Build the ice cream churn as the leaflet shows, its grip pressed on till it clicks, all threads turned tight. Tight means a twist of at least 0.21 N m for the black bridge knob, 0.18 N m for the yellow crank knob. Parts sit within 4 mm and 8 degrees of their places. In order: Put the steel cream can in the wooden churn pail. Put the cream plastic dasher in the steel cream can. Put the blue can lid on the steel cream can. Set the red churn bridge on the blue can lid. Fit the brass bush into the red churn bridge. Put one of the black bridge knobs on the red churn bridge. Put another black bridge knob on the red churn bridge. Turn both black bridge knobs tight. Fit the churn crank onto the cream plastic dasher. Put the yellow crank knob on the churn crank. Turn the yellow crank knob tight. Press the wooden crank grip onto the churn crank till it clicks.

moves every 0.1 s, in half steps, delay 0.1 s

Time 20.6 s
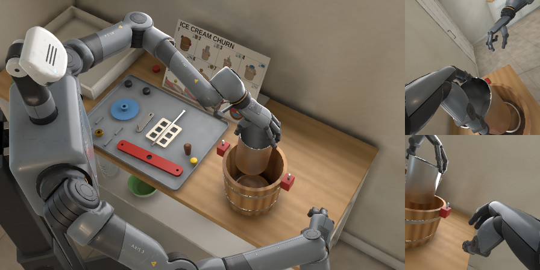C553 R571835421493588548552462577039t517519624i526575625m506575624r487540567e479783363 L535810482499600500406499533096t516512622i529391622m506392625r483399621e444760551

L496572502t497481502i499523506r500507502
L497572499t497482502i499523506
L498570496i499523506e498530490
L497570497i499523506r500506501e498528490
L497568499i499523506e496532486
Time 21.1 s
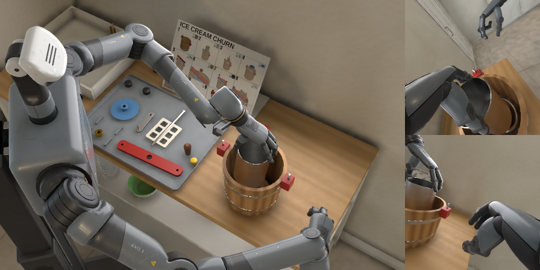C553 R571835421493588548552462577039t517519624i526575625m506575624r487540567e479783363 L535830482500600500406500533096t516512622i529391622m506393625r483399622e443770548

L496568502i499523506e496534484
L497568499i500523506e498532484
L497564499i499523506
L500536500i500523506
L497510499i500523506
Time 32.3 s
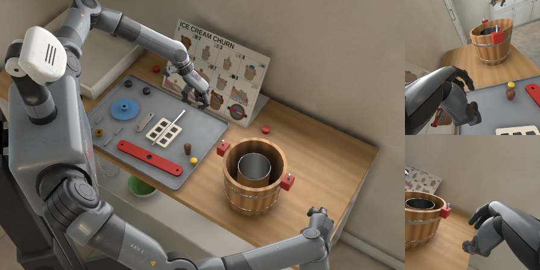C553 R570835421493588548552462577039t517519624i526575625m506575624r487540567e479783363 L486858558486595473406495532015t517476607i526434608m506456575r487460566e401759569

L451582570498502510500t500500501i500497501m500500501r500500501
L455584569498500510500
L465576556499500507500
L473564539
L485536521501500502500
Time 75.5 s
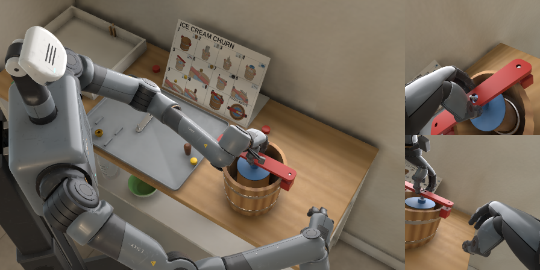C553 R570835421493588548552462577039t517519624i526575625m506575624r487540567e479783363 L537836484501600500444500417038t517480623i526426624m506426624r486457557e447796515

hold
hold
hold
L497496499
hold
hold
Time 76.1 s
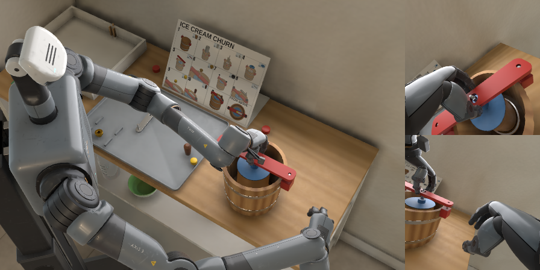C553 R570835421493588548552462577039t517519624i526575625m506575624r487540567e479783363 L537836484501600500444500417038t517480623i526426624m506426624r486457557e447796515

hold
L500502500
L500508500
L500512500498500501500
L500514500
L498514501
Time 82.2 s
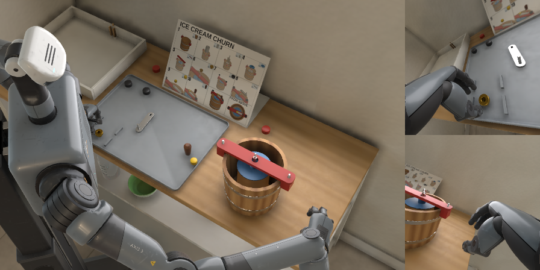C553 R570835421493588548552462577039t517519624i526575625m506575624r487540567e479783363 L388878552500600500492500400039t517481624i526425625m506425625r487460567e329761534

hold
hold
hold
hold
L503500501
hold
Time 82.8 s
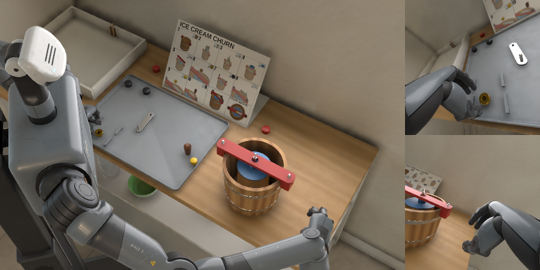C553 R570835421493588548552462577039t517519624i526575625m506575624r487540567e479783363 L388878552500600500492500400039t517481624i526425625m506425625r487460567e329762534

hold
hold
L510508504
L519516509
L516524508
L506530504t500496500i500504500m500503500e510526502
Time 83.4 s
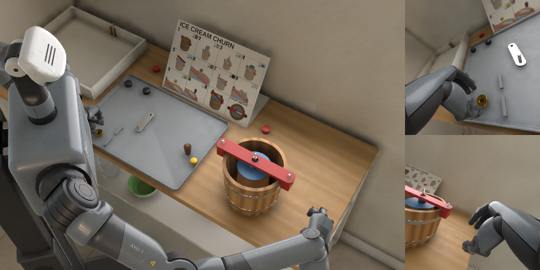C553 R570835421493588548552462577039t517519624i526575625m506575624r487540567e479783363 L391880553500600500492500400039t517481624i526425625m506425625r487460567e330765534

L502532499t500494500i499506500m500505500
L499530498t500494500i499507500m500505500
L499518498t500494500i499507500m500505500
Lt500499500i499507500m500505500
Li500502500m500505500
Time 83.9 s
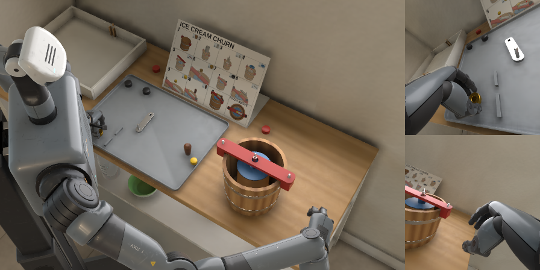C553 R570835421493588548552462577039t517519624i526575625m506575624r487540567e479784363 L391887553500600500493500400027t517475624i525432625m506431625r487460567e332771533

Lt500495498i500504498m500502499
Lt501485496i500506498m500503498r500500498
Lt502478494i499509497m500506497r500500497
Lt502479494i499510497m500508497
Li499511497m500509497r500500497
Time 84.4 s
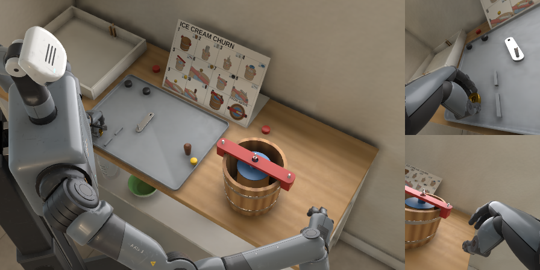C553 R570835421493588548552462577039t517519624i526575625m506575624r487540567e479784363 L391887553500600500493500400023t517473623i525434625m506432624r487460565e332771533

Lr500500497
hold
L500496500r500500497
L506480500
L519460494
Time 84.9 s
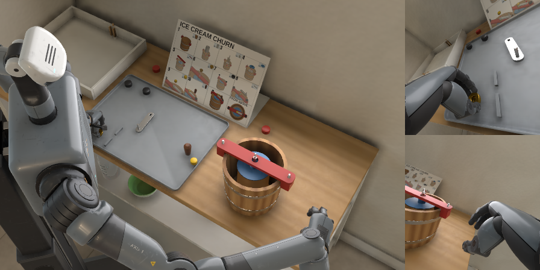C553 R570835421493588548552462577039t517519624i526575625m506575624r487540567e479784363 L391887553500600500493500400022t517472623i525435625m506432624r487460561e332771533

L549444488500508500500r500499497e507478523
L579436482500518500500e519484535
L597434483500528500500e527490539
L604436485500536500500e534490544
L606440488500540500500r500498499e542490549
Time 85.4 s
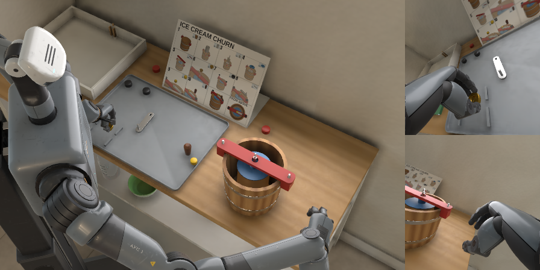C553 R570835421493588548552462577039t517519624i526575625m506575624r487540567e479783363 L407872550500600500480500402022t517472623i525435625m506432624r487459557e335767540

L606442490500540500500e550492553
L608442489500540500500e554492551
L609444487500542500500e555492549
L609444485500542500500e565492547
L608446483499542498500e566490544
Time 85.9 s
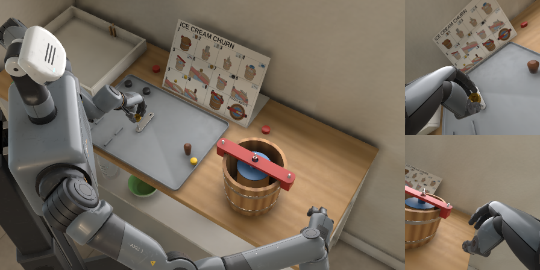C553 R570835421493588548552462577039t517519624i526575625m506575624r487540567e479783363 L436856546500600500445500416022t517472623i525435625m506432624r486457556e348765553

L608446479499542498500e568494539
L608446472500542500500e569500534
L606446464500544500500e571504529
L604448459499546498500e573506524
L602450453499546498500
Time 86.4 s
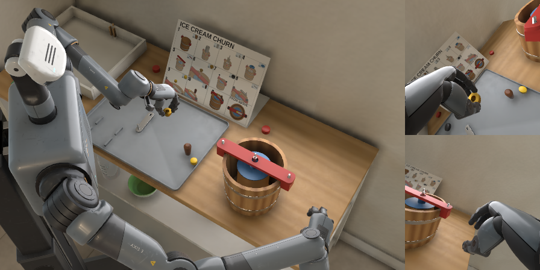C553 R570835421493588548552462577039t517519624i526575625m506575624r487540567e479783363 L465842539500600500417500445022t517472623i525435625m506432624r486457556e368764563

L599452446499544498500
L596452438499544498500
L591454434500546500500
L591456427500546500500
L589458424499546498500
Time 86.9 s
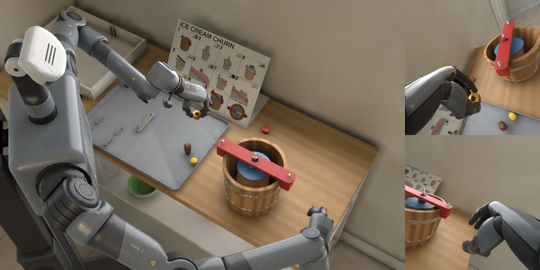C553 R570835421493588548552462577039t517519624i526575625m506575624r487540567e479783363 L492829523500600500401500485022t517472623i525435625m506432624r486457556e390771566

L588462420499546498500
L585466419499546498500
L586470416499546498500
L587476418500546500500
L591490421500548500500
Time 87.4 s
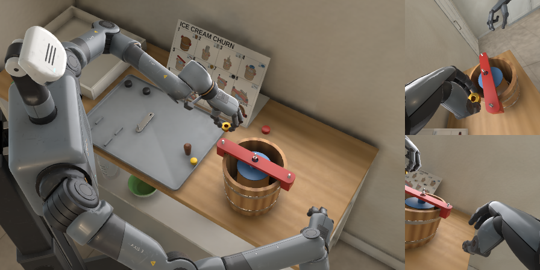C553 R570835421493588548552462577039t517519624i526575625m506575624r487540567e479783363 L515820501500600500404500528022t517472623i525435625m506432624r486457556e418777560

L588506426499544498500
L568532445499528498500
L543550469499512498500
L520538490
L504514500
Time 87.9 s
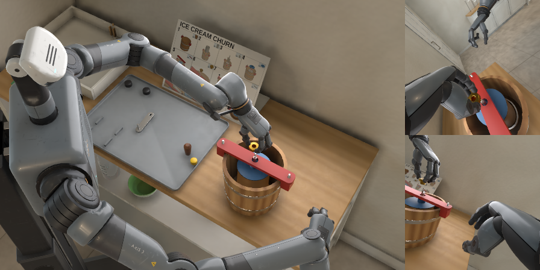C553 R571835421493588548552462577039t517519624i526575625m506575624r487540567e479783363 L535824484500600500418500557022t517472623i525435625m506432624r486457556e440778547

hold
Lt503482495m500510496
hold
hold
L506500498
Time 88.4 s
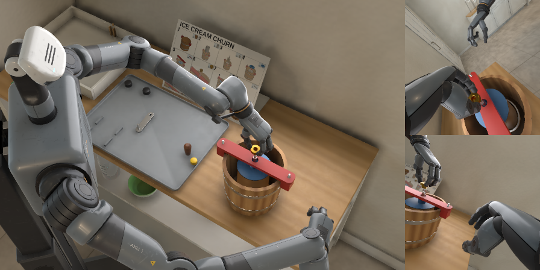C553 R570835421493588548552462577039t517519624i526575625m506575624r487540567e479783363 L536826484500600500417501556022t517473623i525435625m506433624r486457556e440779546

L513500495
L514502492
L514502492
L516502491
L516502491
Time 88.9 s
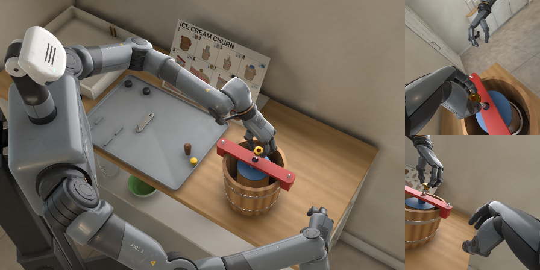C553 R570835421493588548552462577039t517519624i526575625m506575624r487540567e479783363 L539826483500600499417501556022t518473623i525435625m506433624r486457556e442779543

L515504494t501481494m500509497
L513504495
L507512497
L502520499
L500526500
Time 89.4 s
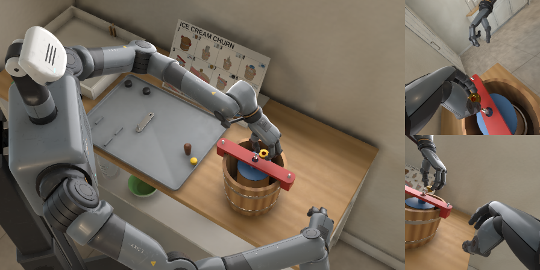C553 R570835421493588548552462577039t517519624i526575625m506575624r487540567e479783363 L543828481500600499417500556022t517473623i525435625m506433624r486457556e445780540

L498524501
L498516501
hold
hold
hold
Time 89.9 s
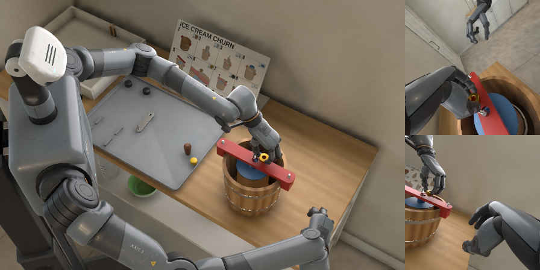C553 R570835421493588548552462577039t517519624i526575625m506575624r487540567e479783363 L543833481500600499417501556022t517472623i525435625m506432624r486457556e445781539

L489502505
L483502507
L480502508t501483495
L476502510t502485496i499513496m500513495
L474506511
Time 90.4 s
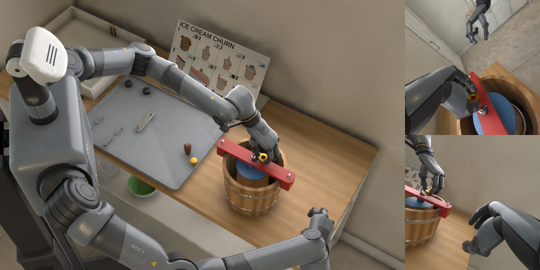C553 R571835420493588548552462577039t517519624i526575625m506575624r487540567e479783363 L542832481501600499418501557021t516469622i525433625m506429625r486457556e444782541

R495496504 L473510513t504489497i499515496m500516494
L479518511
R495496504 L484528509e492504506
L486536508t504486496i499514496m500513496
L485540511
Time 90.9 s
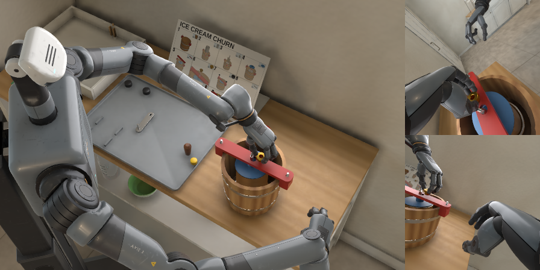C553 R570835421493588548552462577039t517519624i526575625m506575624r487540567e479783363 L540832482502600499418502557021t514467622i525432626m506428625r486457556e442781542

L481540512
hold
R501500502 L487532510
hold
Lt504497500
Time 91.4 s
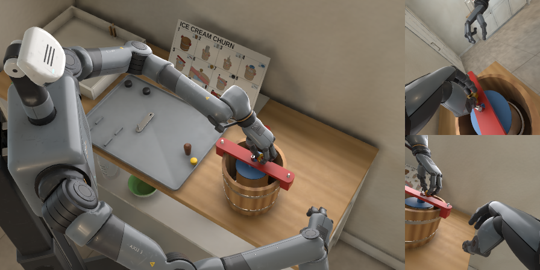C553 R570835421493588548552462577039t517519624i526575625m506575624r487540567e479784363 L539833482503600499418503557013t514459619i525433625m506426626r486457556e442782542

L492530506t504499501i499512497
L495528504t503501501i499511497m500514495
R501500502 L499526503t503502501i499510497
R503500501 L501526502m500512496
L500524500t503501501i499508498
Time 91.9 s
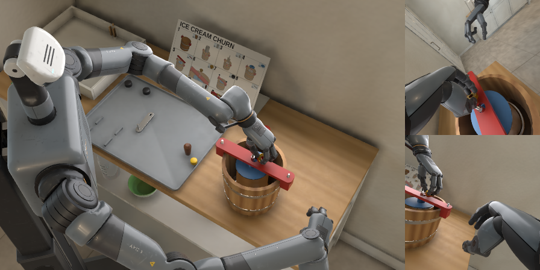C553 R570835421493588548551462577039t517519624i526575625m506575624r487540567e479784363 L539833482502600499418502557013t515461620i525434625m506427626r486457556e442782542

L500522500
L503520501
L504518500i500505499m500508498
hold
Lt500496499i500502499m500506498
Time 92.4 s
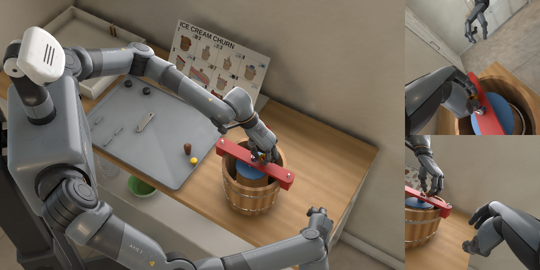C553 R570834421494588548552462577039t517519624i526575625m506575624r487540567e479783363 L541834480501600500417501556015t517466621i525438624m506430625r486457556e444782540

Lt499496499m500505499
hold
R503502503 L500516504501498502500
L500516504501486502500
L501516502499476503500
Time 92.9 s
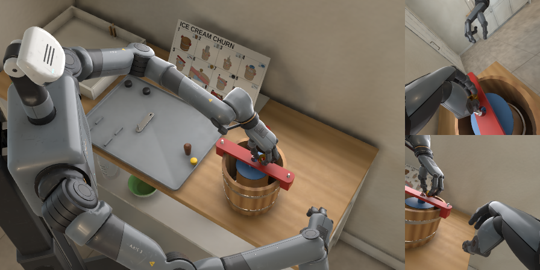C553 R570834421494588548552462577039t517519624i526575625m506575624r487540567e479783363 L541834480502600500417501556016t517467621i525438624m506430625r486457556e444782540

L503516501498470501500t498499500i500501500m500504499
L503514501500468500500r500501502
L503514501501468502500
L503514501501468502500r500501503
L503512503500468500500
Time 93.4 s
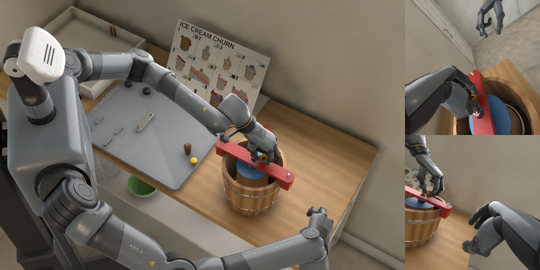C553 R570834421494588548552462577039t517519624i526575625m506575624r487540567e479783363 L541834480502600500406502533017t516468622i525438624m506431625r487458558e442787538

L501512502498468501500
L502512504497468497500
L499510503495470493500t500497500i500501500m500503500r500501501e488518492
L497510503494470492500
L497510503496470491500
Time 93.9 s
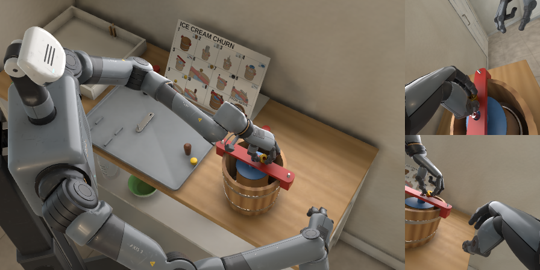C553 R570835421493588548552462577039t517519624i526575625m506575624r487540567e479783363 L542834480505600498400505505017t516468622i525439624m506430625r487458560e441791534

L499510503496470491500
L499510503495470489500
L498508501495470489500
L498508501498472490500
L499508503500482494500
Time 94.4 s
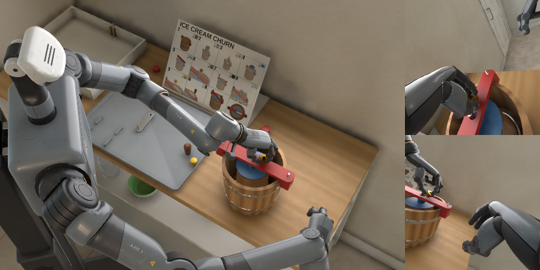C553 R570835421493588548552462577039t517519624i526575625m506575624r487540567e479783363 L542835480516599497404514477017t516467622i525439624m506430625r487459560e438797530

hold
hold
L496508502498494494500
L494508500496488486500
L494510500497484482500
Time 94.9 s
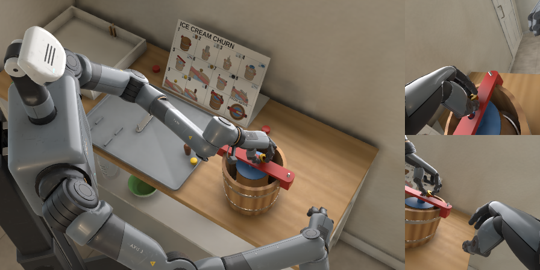C553 R570835421493588548552462577039t517519624i526575625m506575624r487540567e479783363 L542835480521598498407519468017t516467622i525439624m506429625r487459560e436800528

L493510499499484481500
L493510499499486481500e486514493
L495510498499486481500e489512494
L495510498499486481500t500498499
L495510498499484483500
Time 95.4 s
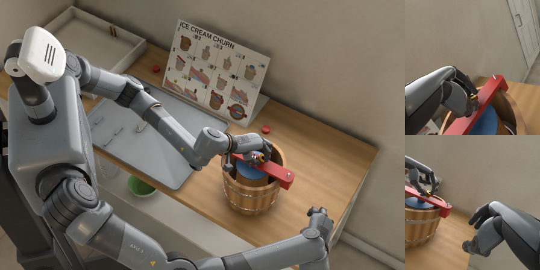C553 R570835421493588548552462577039t517519624i526575625m506575624r487540567e479783363 L541835480536593500416533457017t516467622i525439624m506429626r487459560e432804526

L494510496501484482500
L494512496500486480500
L494512496500486480500
L494512496501486482500
L496512495501486482500
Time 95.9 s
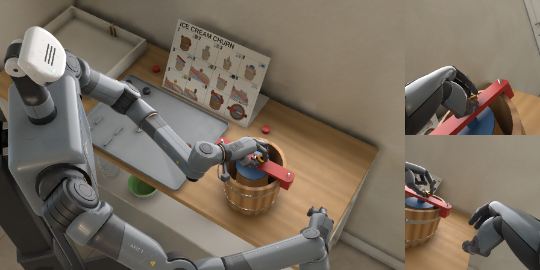C553 R570835421493588548552462577039t517519624i526575625m506575624r487540567e479783363 L540836479554584508432549446017t516466622i525439624m506428626r487459560e430807522

L498512494502486484500
L498510496502490490500
hold
L500508500
hold
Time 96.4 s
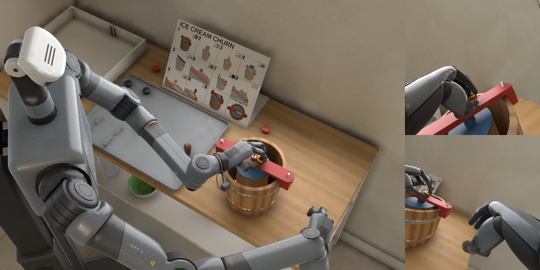C553 R570835421493588548552462577039t517519624i526575625m506575624r487540567e479783363 L540837479562577516443558441017t516466622i525438624m506428626r487459560e430809517

Lt500499500m500504499
L500506500i500501500m500501500
L499504498t500501500i500499500m500499500
L499504498t500502500i500499500m500499500
L497500499t500503500i500498500m500498500
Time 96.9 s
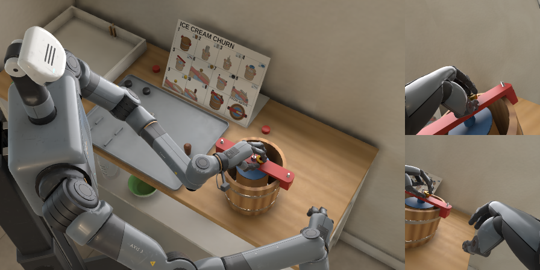C553 R570835421493588548552462577039t517519624i526575625m506575624r487540567e479783363 L539837479562577516443558441018t516466622i525438625m506427626r487459560e430809517

L497498497t500503500i500497500m500498500
L497494497499500503500t500507501i501492500m500495500r500500501
L500482500495496515500t501510501i501490500m500495499r500501504
L503472503495492528500t501510501m500498499r500501505e518492486
L506470504493490535500t501507501i500495500m500502499e527488482
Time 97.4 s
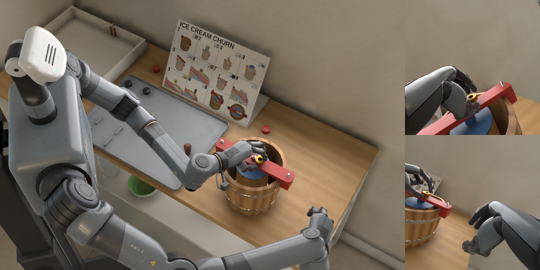C553 R570835421493588548552462577039t517519624i526575625m506575624r487540567e479783363 L539835478558580515441554440031t516473622i526430625m506422626r487459561e430809517

L508474508491490536500t500504501m500504499r500500503
L506476510491490534500
L507480512491490534500t500501500e538478486
L508486514489490535500e544468497
L510490518488490533500e546462500
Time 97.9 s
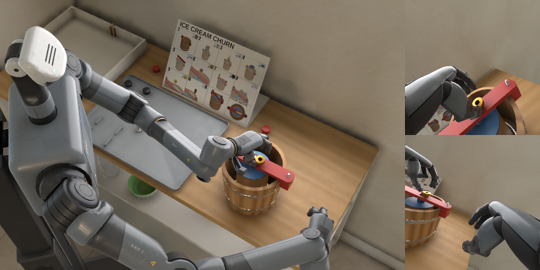C553 R570835421493588548552462577039t517519624i526575625m506575624r487540567e479783363 L539829480528595511433527431040t516481624i526425625m506425624r487460566e438805512

L511496515486490534500e542462497
L510500513485492532500e538464497
L505500507491496519500e523476499
Le509492501
hold
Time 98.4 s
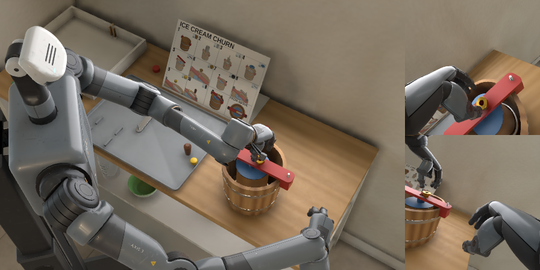C553 R571835421493588548552462577039t517519624i526575625m506575624r487540567e479783363 L540828482500600500434500425040t516481623i526425625m506425624r487460566e448796511

hold
L500512496
L501528493t500498500i500503500m500502500e501500502
L500536494t500496500i500505500m500505500e499500503
L499532498e496502500
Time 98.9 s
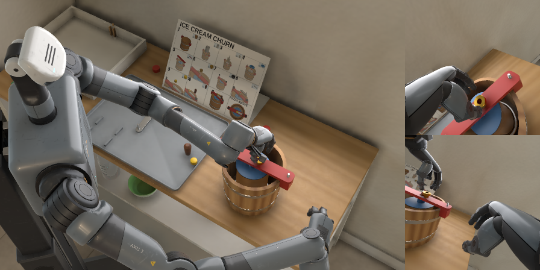C553 R570835421493588548552462577039t517519624i526575625m506575624r487540567e479783363 L540831481500600500434500425039t516481623i526425625m506425624r487460566e448797511

L497520499t500496500i500505500m500504500e497504499
Lt500496500i500505500m500504500
Li500505500m500504500
Lt500496500i500505500m500504500
Lt500501500i500499500m500504500
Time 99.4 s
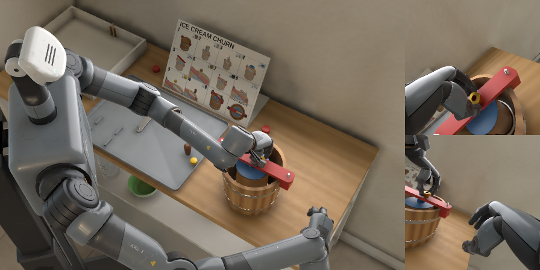C553 R570835421493588548552462577039t517519624i526575625m506575624r487540567e479783363 L540836481500600500434500424027t516476624i525432625m506432624r487460566e448797512

Li500499500m500504500
Lm500505500
Lt501495499i500503499m500500499
Lt501490498i500505499m500501499r500500498
Lt501488498i500506499m500501499r500500497
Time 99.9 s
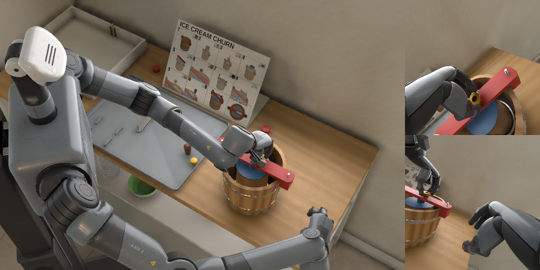C553 R570835421493588548552462577039t517519624i526575625m506575624r487540567e479783363 L540836481500600500434500425026t516477624i525433625m506437625r487460566e448797512

L500498500t501489498m500504499
L500486500t501488497i499508498m500505498r500500497
L500472500t501488497m500506498r500500497
L498460501500502500500t501487497i499509498m500506498
L497456503500508500500t502486497i499510498r500500497
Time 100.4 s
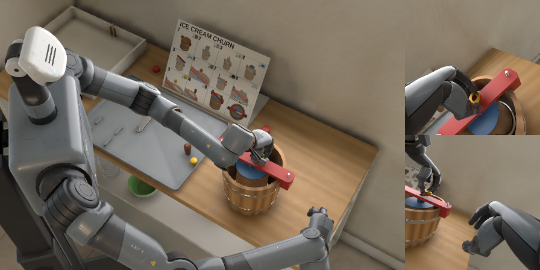C553 R570835421493588548552462577039t517519624i526575625m506575624r487540567e479783363 L540833481500600500434500425023t516474623i525433625m506436624r487460562e448796512

L490464508500522500500t502484496i499510497m500507497
L484476513501532502500t503482495i499511497m500508497r500499497
L479492517501536502500t503481495
L479502517500534500500i499511497r500499498
L485506511500522500500r500499499
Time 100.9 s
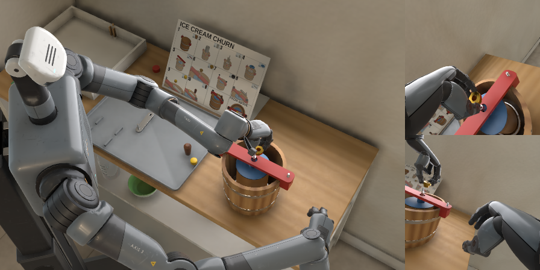C553 R570835421493588548552462577039t517519624i526575625m506575624r487540567e479783363 L538825484500600501420500440022t516474623i525434625m506437624r487459558e445797520

hold
hold
hold
hold
hold
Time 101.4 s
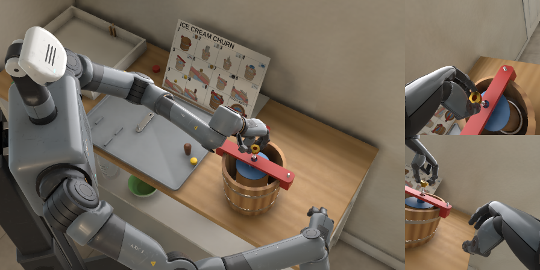C553 R570835421493588548552462577039t517519624i526575625m506575624r487540567e479783363 L536826485500600501414501448022t516474623i525434625m506437624r487458557e442798524

L499508503
L499518503
L500524500
L500526500e497500503
L500528500
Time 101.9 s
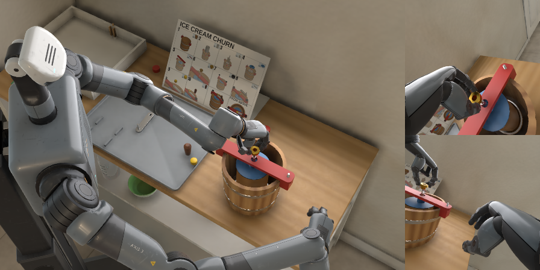C553 R570835421493588548552462577039t517519624i526575625m506575624r487540567e479783363 L536829485500600501414501448022t516474623i525434625m506437624r487458557e441798524

L499524503
L498516501
hold
hold
hold
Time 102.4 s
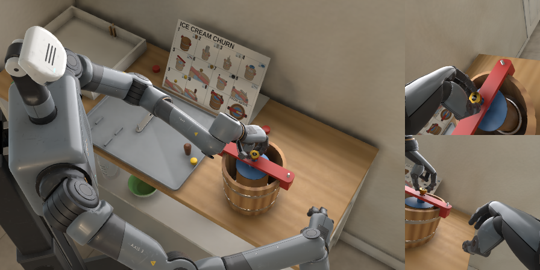C553 R570835421493588548552462577039t517519624i526575625m506575624r487540567e479783363 L536834485500600501414501448022t516474623i525434625m506437624r487458557e440799524

L500504500
L502510499
L500512500
L500512500
L500514500
L498518501
